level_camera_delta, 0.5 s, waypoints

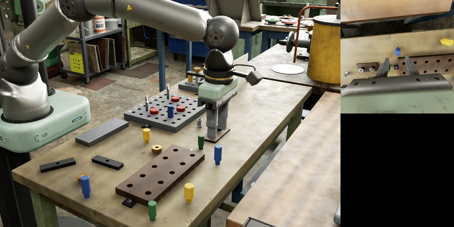R 104 387 786, 0 100 0, -55 0 -84, 42. Base. Camera 483, -1 40 91, 100 2 0

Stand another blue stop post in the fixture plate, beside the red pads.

R503511494500500500500 B500500500
